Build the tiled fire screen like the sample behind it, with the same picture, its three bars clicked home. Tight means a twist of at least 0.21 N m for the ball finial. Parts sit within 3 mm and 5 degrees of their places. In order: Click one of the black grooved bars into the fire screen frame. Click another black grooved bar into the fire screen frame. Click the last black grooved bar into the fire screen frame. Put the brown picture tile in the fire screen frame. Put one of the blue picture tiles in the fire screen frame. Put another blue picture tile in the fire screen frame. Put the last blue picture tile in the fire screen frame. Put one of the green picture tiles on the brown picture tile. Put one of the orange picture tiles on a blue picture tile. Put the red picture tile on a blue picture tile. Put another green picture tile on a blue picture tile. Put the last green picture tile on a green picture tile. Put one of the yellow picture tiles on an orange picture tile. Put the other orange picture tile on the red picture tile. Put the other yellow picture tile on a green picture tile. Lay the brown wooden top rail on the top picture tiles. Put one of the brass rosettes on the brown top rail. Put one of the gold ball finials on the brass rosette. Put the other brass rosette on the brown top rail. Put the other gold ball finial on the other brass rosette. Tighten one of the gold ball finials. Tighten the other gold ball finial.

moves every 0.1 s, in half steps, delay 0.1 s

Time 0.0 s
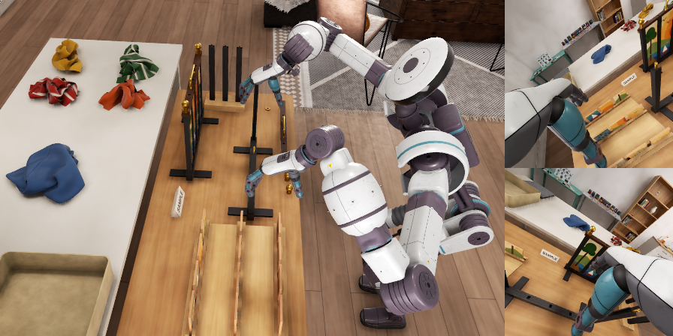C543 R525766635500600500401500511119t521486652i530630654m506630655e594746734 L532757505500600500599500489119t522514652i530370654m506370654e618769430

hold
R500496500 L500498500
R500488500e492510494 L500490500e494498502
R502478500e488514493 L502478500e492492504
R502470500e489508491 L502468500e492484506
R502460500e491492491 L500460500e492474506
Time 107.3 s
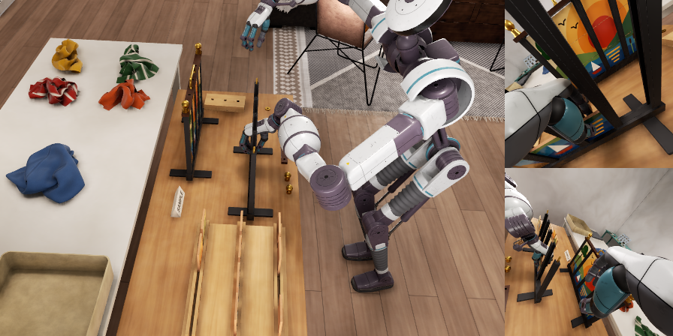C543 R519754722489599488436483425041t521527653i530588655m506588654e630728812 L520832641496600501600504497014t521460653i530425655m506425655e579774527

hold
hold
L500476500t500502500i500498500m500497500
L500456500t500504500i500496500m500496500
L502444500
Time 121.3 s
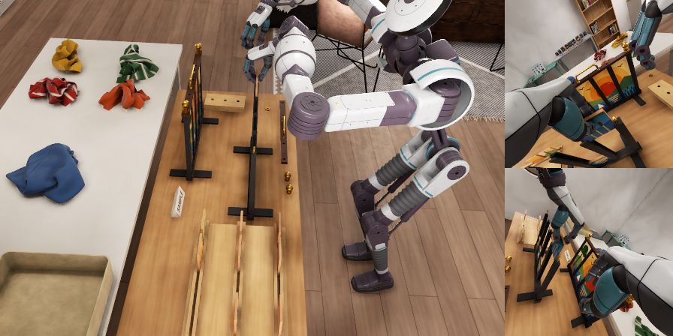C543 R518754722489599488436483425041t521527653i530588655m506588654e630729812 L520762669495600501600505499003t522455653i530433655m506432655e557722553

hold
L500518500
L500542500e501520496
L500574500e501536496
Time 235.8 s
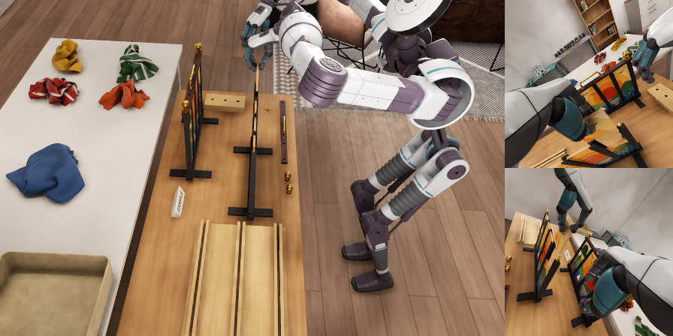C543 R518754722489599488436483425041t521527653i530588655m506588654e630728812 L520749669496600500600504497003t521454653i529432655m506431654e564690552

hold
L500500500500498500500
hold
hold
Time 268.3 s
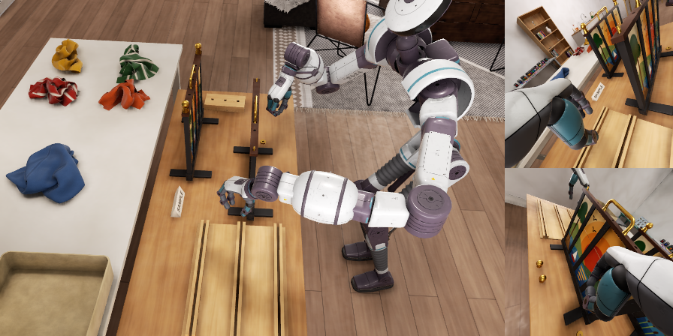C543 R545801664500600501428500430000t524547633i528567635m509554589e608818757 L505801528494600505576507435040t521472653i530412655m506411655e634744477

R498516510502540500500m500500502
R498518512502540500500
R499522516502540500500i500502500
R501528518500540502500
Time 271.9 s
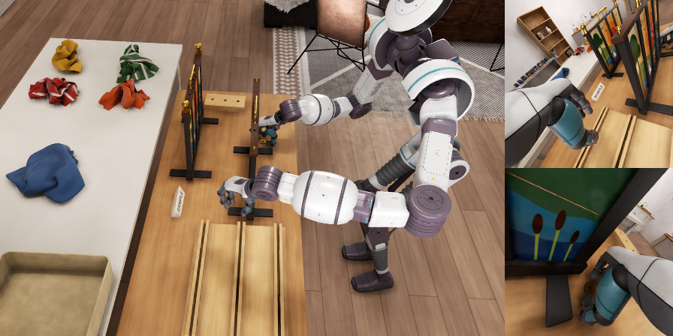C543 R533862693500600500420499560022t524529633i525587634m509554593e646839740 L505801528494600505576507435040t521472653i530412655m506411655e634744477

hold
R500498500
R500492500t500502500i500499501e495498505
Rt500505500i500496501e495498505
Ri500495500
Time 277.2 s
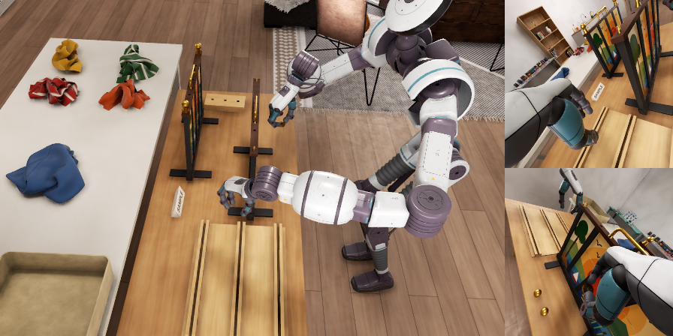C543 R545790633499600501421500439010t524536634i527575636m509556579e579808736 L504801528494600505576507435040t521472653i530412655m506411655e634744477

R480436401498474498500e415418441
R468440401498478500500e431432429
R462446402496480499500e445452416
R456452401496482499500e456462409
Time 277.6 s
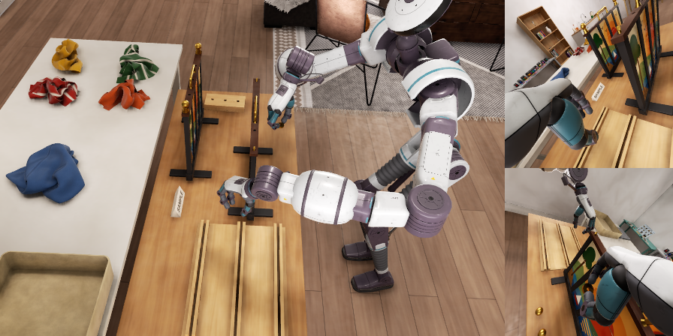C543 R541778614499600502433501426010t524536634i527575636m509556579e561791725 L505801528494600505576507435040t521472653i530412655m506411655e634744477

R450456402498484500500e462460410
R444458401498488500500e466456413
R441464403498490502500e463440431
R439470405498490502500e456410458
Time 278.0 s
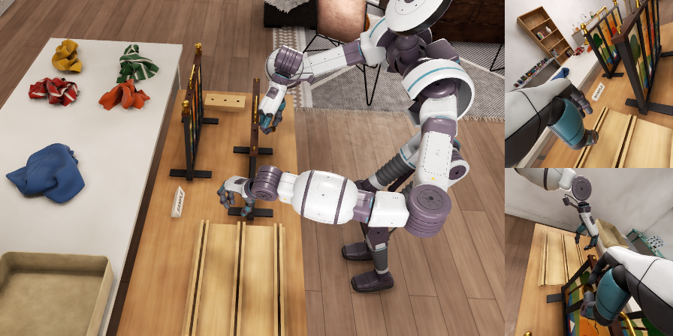C543 R531768594500600501442501419010t524536634i527575636m509556579e552781706 L505801528494600505576507435040t521472653i530412655m506411655e634744477

R438472410498492502500e461402467
R444480426496494501500e476432461
R460496447496496501500
R475514469
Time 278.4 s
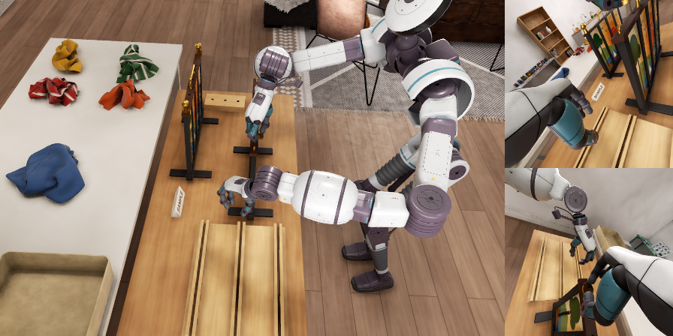C543 R520763577500600502447501415010t524536634i527575636m509556579e544764696 L505801528494600505576507435040t521472653i530412655m506411655e634744477

R488528488
R496528497498500500500
hold
hold
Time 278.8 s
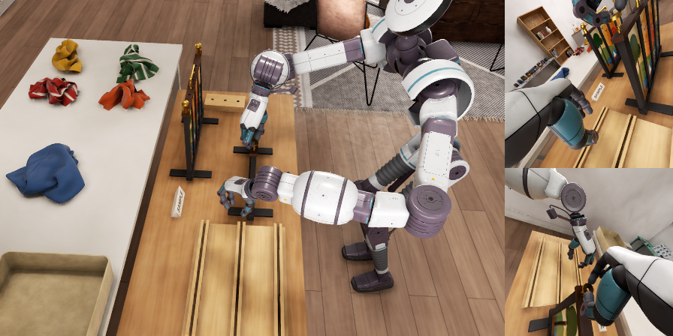C543 R516767572499600501448500415010t524536634i527575636m509556579e545766694 L505801528494600505576507435040t521472653i530412655m506411655e634744477

hold
hold
hold
R498500502
hold
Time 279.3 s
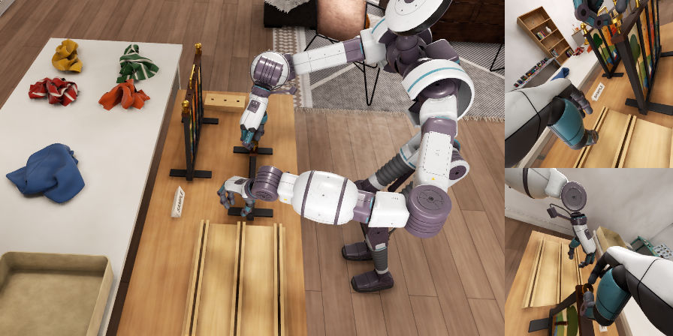C543 R516767572499600500448500415010t524536634i527575636m509556579e545766694 L505801528494600505576507435040t521472653i530412655m506411655e634744477

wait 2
R500504498
R500506498
R502508498
R500506498
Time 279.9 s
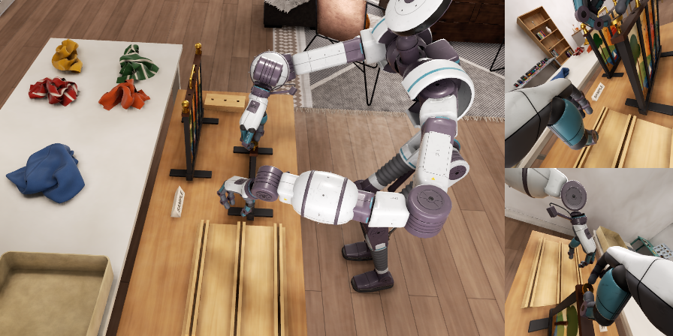C543 R516768572500600500448500415010t524536634i527575636m509556579e545766694 L505801528494600505576507435040t521472653i530412655m506411655e634744477

R500506498
R500506500
R500506500
R500506500
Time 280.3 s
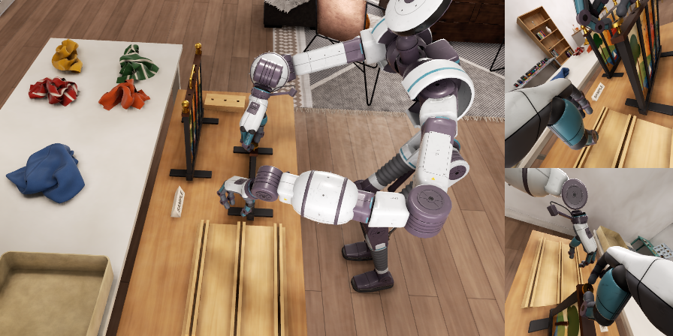C543 R516769572500600500448500415010t524536634i527575636m509556579e545767694 L505801528494600505576507435040t521472653i530412655m506411655e634744477

R500506500
R500506500
hold
hold
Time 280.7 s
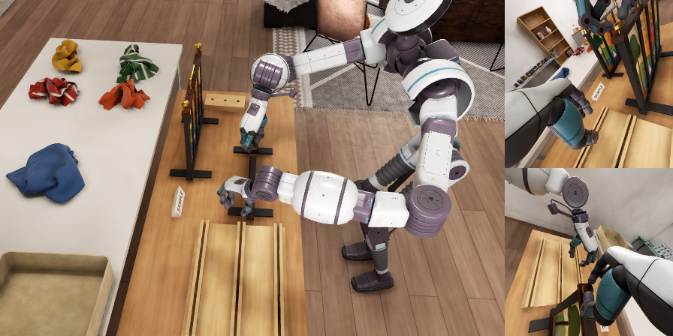C543 R516770572500600500448500415010t524536634i527575636m509556579e546768694 L505801528494600505576507435040t521472653i530412655m506411655e634744477

hold
R500504500
R500510500
R500514500
R500512500t501508497i501492496
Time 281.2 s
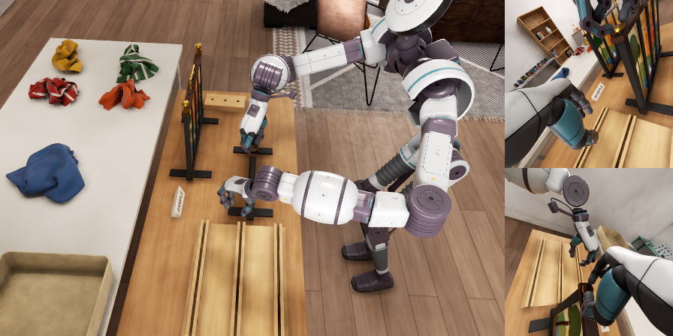C543 R516771572500600500448500415010t524536634i527575636m509556579e546768694 L505801528494600505576507435040t521472653i530412655m506411655e634744477

Rt500503499i500497499
Rt500499500i500501500
hold
Rt500499500i500502500
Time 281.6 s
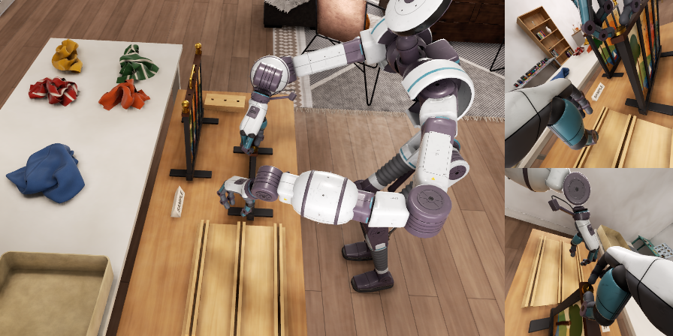C543 R516773572500600500448500415010t524535634i527576636m509556579e546769695 L505801528494600505576507435040t521472653i530412655m506411655e634744477

Rt500497500i499505500m500499504
Rt500495500i499508500m500499508
Rt500494500i499508499m500498509
Rt500497499m500500508
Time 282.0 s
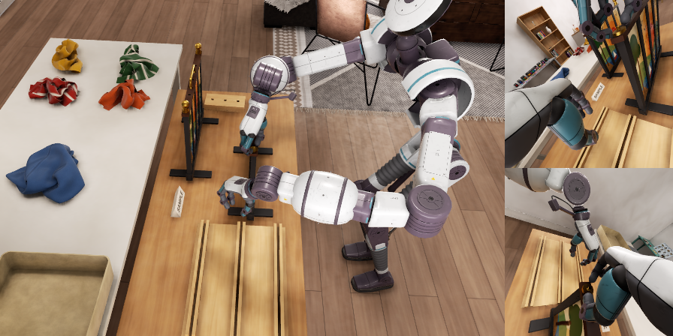C543 R516773572500600500448500415017t524531634i526582636m509554585e546769695 L505801528494600505576507435040t521472653i530412655m506411655e634744477

Rt500500499m500500506
Rt500502500
hold
Rm500500501
hold
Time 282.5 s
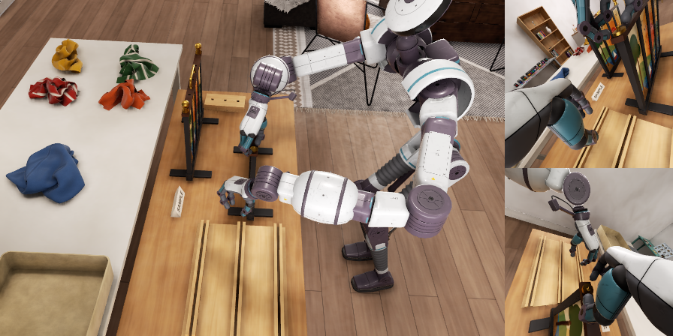C543 R516773572500600500448500415019t524530634i525586635m509554593e546769695 L505801528494600505576507435040t521472653i530412655m506411655e634744477

hold
Lt500502500i500497500
Lt500510502i501487502m500493501
Lt500525502i502475502m501480502
Lt500533500i503466499m503467501
Lt500531497m503467499
Li502485497
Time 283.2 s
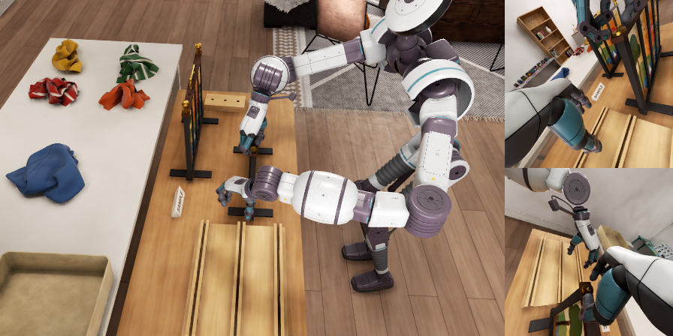C543 R516773572500600500448500415019t524530634i525586635m509554593e546769695 L505801528494600505576507435087t521496656i532386657m507391657e634744477

Li501494498
hold
hold
R500482500t500498500i500502500 L513482508t500497501i500505501m500503499
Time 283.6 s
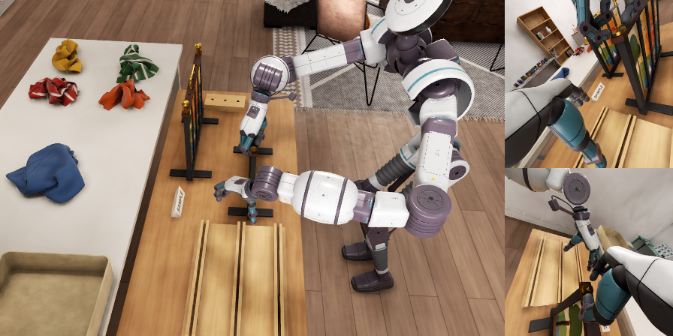C543 R516773572500600500448500415019t524530634i525586635m509554593e546769695 L505801528494600505576507435119t521514652i534371654m509370655e634744477

R500462502 L526460516t500493501i500509501m500506499
R497454506498500502500 L544432528t500491501i500511501m500509500
R493462515496500501500 L557416536t500490500i500511500m500510500
R479474539493500505500 L565410546t500490500i500510500m500511500
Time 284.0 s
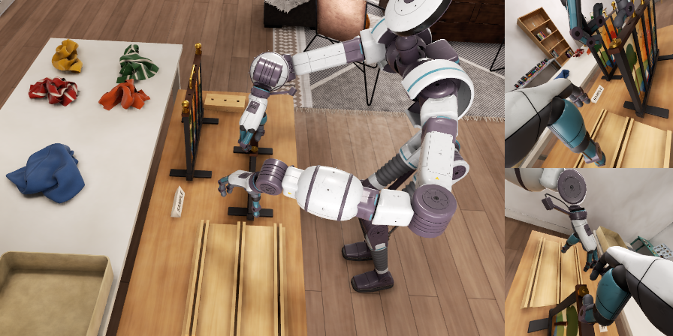C543 R516767572499600500448499415021t524529633i525588635m509554593e545766694 L509794531494600505576507435108t521507653i534380655m509376654e638741475

R463478565488502508500 L567412548498498498500t500489500i500510500m500511500
R447488586482504511500 L570416554t500489500i500510500m500511500
R441496598480504511500 L571422561501498496500t500489500i500511500m501511500e534468492
R438500601480504513500 L576436566501498496500t500489500i500511500m501511500
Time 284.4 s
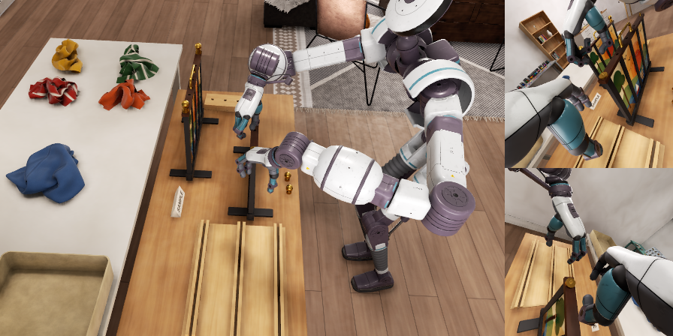C543 R510762583494600492447490416022t524529633i525588635m509554593e546768705 L522776540494600504577507436081t521494653i534393655m509391654e646736473

R440498601480504513500e533532605 L575450570499498496500t500489500i500510500m500511500
R441500600480506513500e538530602 L573478573499498496500t500490500i500505500m500505500
R439500599480506513500 L565502574499498496500t500498500i500503500m500505500
R439500595482504513500 L558534577499498494500t500498500
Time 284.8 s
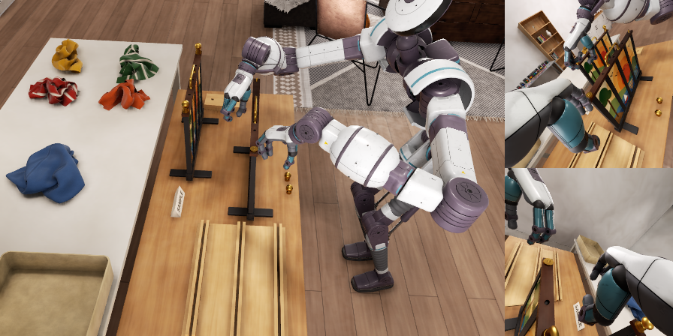C543 R497762603485596479446474420022t524529634i525588635m509554593e553775726 L537766553495600503578505437055t521480653i534406655m509403654e652731472

R444502590484504511500 L551558580499498494500i500502500m500501500
R455500572486504510500 L545576581t501491499i500505499m500504499
R467502549489502506500 L540586576500498498500t500498500i500500499m500501500
R484500522 L535592571500498498500i500498500
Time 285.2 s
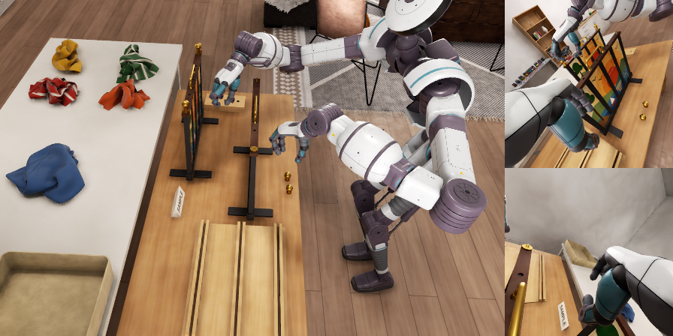C543 R486761620476592468447460425022t524529634i525588635m509554593e561780741 L549776569498600501579502439049t521477653i534408655m509406654e651733472

R495500507 L531594566e468528509
L528598564
L526600563498500500500
L524600563
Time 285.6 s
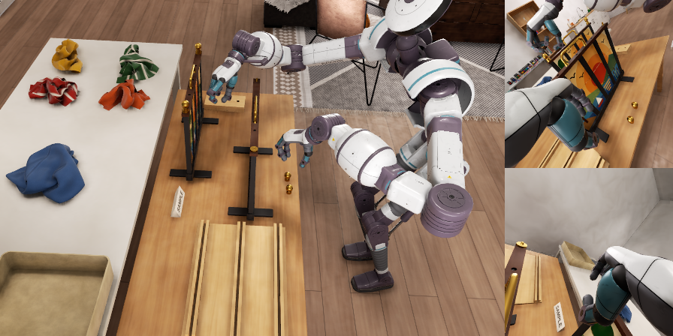C543 R484761623475591466447458426022t524529634i525588635m509554593e563782743 L555795583499600501579501439050t521477653i534407654m509407654e645740473

L520602560
L521604558500498500500
L521604558e459564526
L519604558e460566530
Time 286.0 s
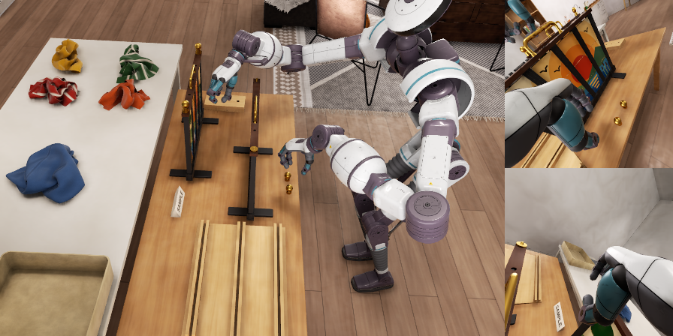C543 R484761623475591466447458426022t524529634i525588635m509554593e563781743 L560815595500600500580500440050t521477653i534406655m509407654e636752478

L517602556500500500500e464568532
R500502500 L516596547
L512584537
L507562521
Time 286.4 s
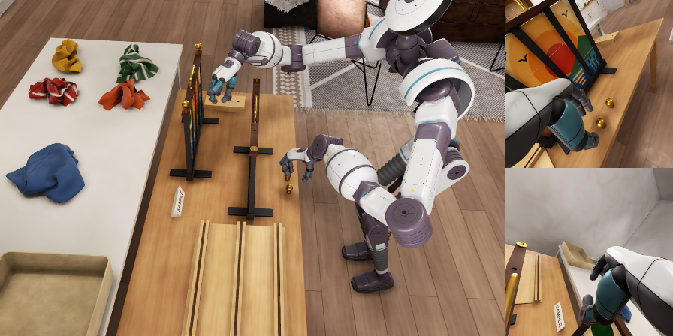C543 R484761623475591466447458426022t524529634i525588635m509554593e563781743 L564836606501600500580499440050t521477653i534406655m509407654e629765484

L503544509
L502522502
hold
hold
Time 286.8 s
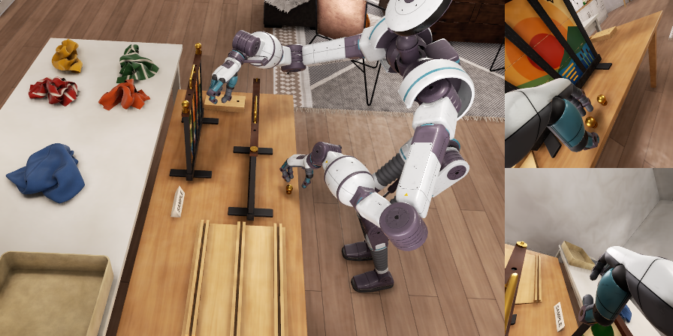C543 R484761623475591466447458426022t524529634i525588635m509554593e563781743 L565846609501600500580500440050t521477653i534406655m509407654e628772487

hold
hold
L482508501
L465518502t500499500i500501500m500502500
L461530502t500495500i500505500m500505500
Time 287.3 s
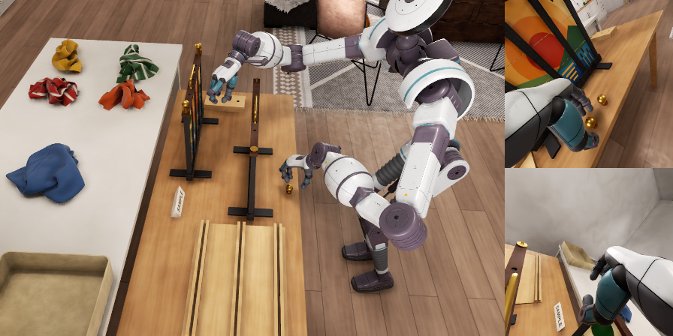C543 R485761623475591466447458426022t524529634i525588635m509554593e563781743 L563847609500600500580500440050t521477653i534406655m509407654e628772487

L473536502
L488540500t500496500i500505500m500504500e492512509
L496538499t500496500i500502500
L500524500t500501500
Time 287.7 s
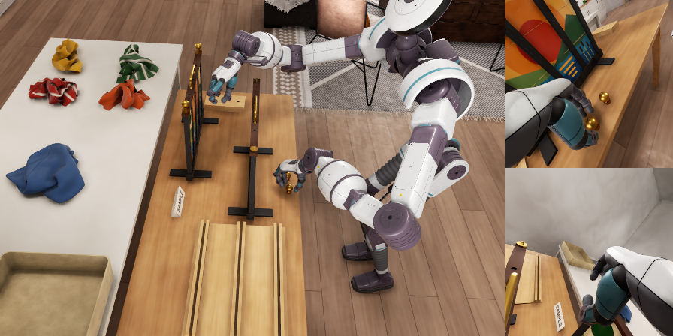C543 R484761623475591466447458426022t524529634i525588635m509554593e563782743 L559854609501600500580499440039t521472653i534412655m509412654e625775490

Lt500498500i500502500m500502500
L500500500t500501500i500501500m499500500
Lt500499500i500501500m500501500
Lt500496500i500504500m500504500
Lt500495500i500505500m500505500
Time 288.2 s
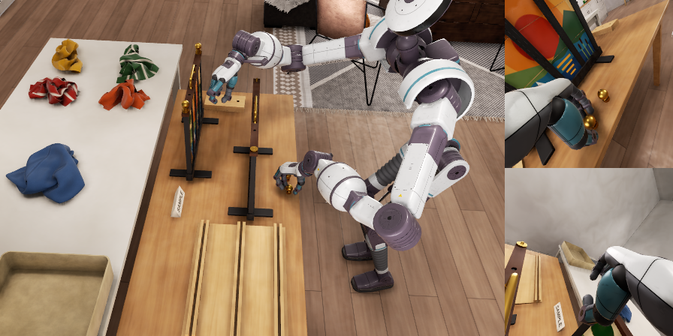C543 R484761623475591466447458426022t524529634i525588635m509554593e563782743 L559856609500600500580500440037t521471653i534414654m509414654e625776490

Lt500495500i500505500m500505500
Lt500496500i500505500m500505500
Lt500496500i500505500m500505500
Lt500496500i500501500m500505500
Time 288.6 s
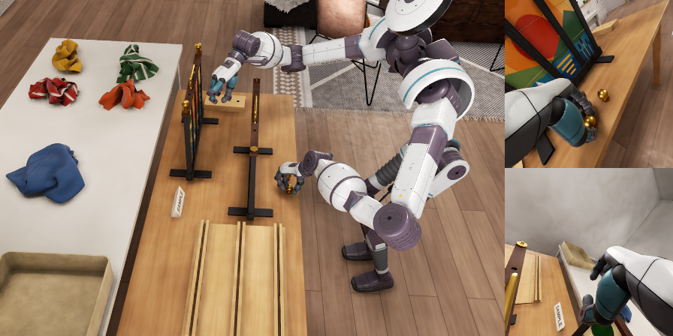C543 R484761623475591466447458426022t524529634i525588635m509554593e563782743 L559856609500600500580500440025t522465653i534420655m509421654e625776490

Lt500500499i500501500m500501500
Lt500492498i499504499m500503499
Lt501485496i499509498m500506497
hold
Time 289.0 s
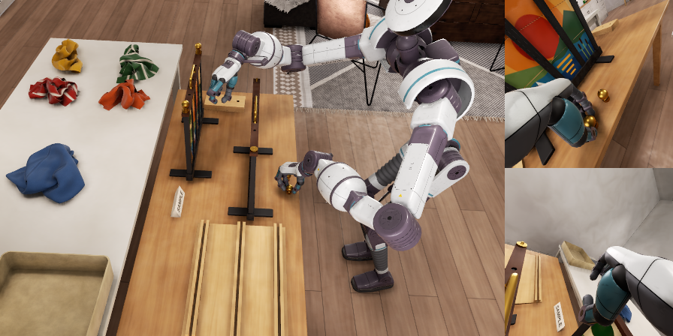C543 R484761623475591466447458426022t524529634i525588635m509554593e563782743 L559856609500600500580500440022t521464653i534421655m509422655e625776490

Lt502485496m500507497
Li499508498
hold
hold
L500480502
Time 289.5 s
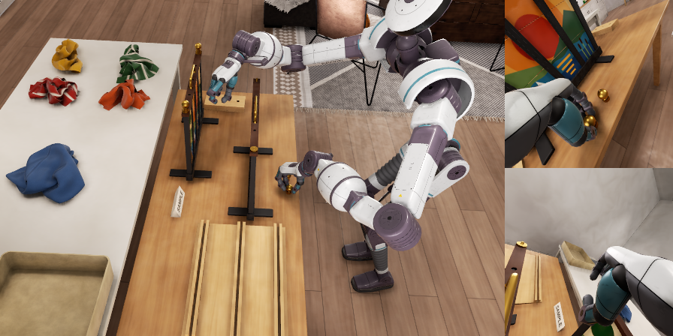C543 R484761623475591466447458426022t524529634i525588635m509554593e563782743 L559856609500600500580500440020t521463653i534422655m509423654e625776490

L500460500
L495440495500496500500t502485496
L490432486500490500500
L485414479500480500500t502483495i498510497m499508497e496462485
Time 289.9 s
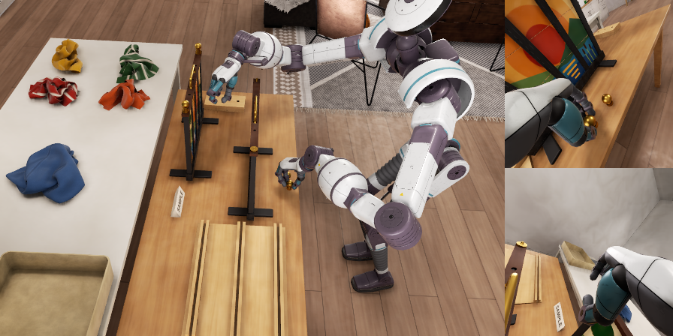C543 R484761623475591466447458426022t524529634i525588635m509554593e563782743 L558848609500600500581500441020t521463653i534422655m509423654e625774489

L480402472500474500500t502480495m499509497
L475390467500470500500t503479494i498511496
L473390465498468498500
L473390465498468500500
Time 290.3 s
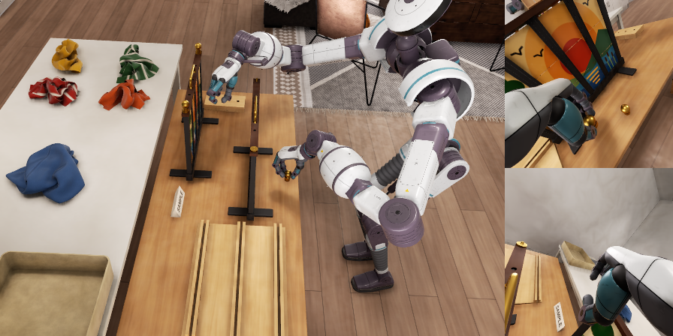C543 R484761623475591466447458426022t524529634i525588635m509554593e563782743 L554828603500600501590500457020t521463653i534422655m509424654e625766486

L473390465498468500500e483454493
L471390465500468500500e483452493
L470390462500466500500e478452498
L472392463498466500500e476458500
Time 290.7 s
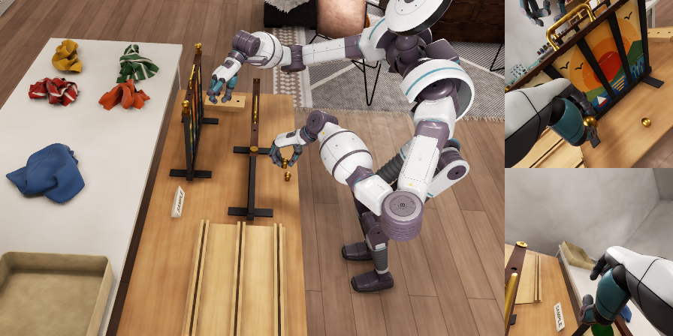C543 R484761623475591466447458426022t524529634i525588635m509554593e563782743 L548806596500600501598500478019t522463653i534422654m509424654e623757484

L470392462498466500500e471456503
L468392464498466500500e466458507
L466394464498464500500e464458506
L460398461498464500500e462458512
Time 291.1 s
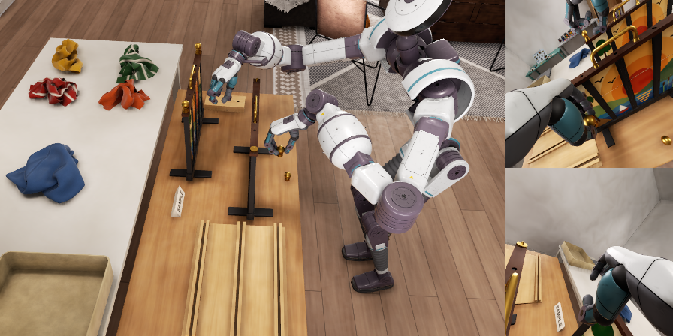C543 R484761623475591466447458426022t524529634i525588635m509554593e563782743 L542785588500600501600500502019t522463653i534422654m509424654e618749484

L454404460500464498500e461460514
L443412456500466498500
L430420456498470500500
L424434455498474500500
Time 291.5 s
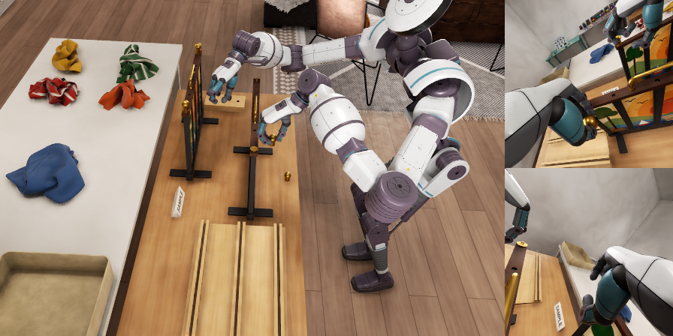C543 R485761623475591466447458426022t524529634i525588635m509554593e563782743 L532766580501600501597499526019t522463653i534422654m509424654e611741487

L426448459498478500500
L443470468498486502500
L461492479498492502500e489492506
L482514489
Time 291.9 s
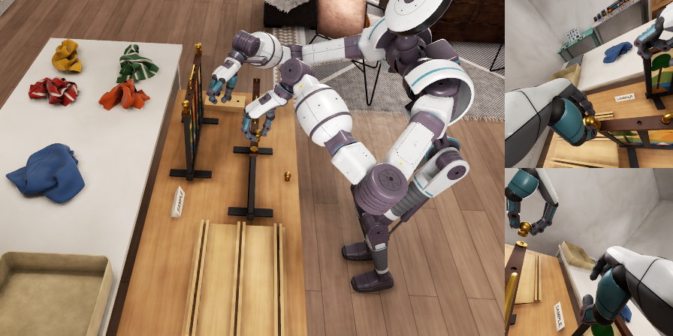C543 R484761623475591466447458426022t524529634i525588635m509554593e563782743 L519757573501600501592499538019t522463653i534422654m509424654e604737490

L493524495
L500522498
L500510500
hold
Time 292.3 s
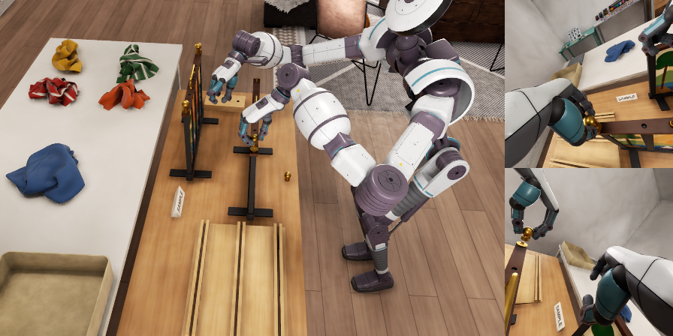C543 R484761623475591466447458426022t524529634i525588635m509554593e563782743 L517761572501600500592499539019t522463653i534422654m509424654e605738490

hold
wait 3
L500502500
L502506500
L502508500
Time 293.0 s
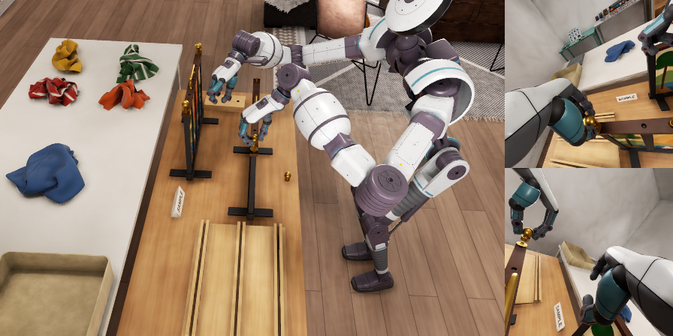C543 R484761623475591466447458426022t524529634i525588635m509554593e563782743 L517761572501600500592499539019t522463653i534422654m509424654e605738490

L502508500
L502506500
L500504502
hold
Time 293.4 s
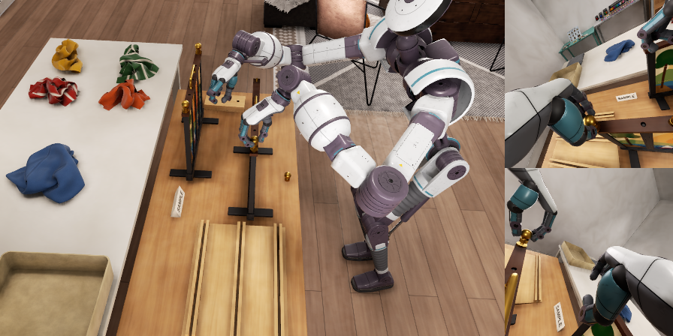C543 R484761623475591466447458426022t524529634i525588635m509554593e563782743 L518763572501600500592499539019t522463653i534422654m509424654e605739490

L498500500
hold
L500500498
L500500498
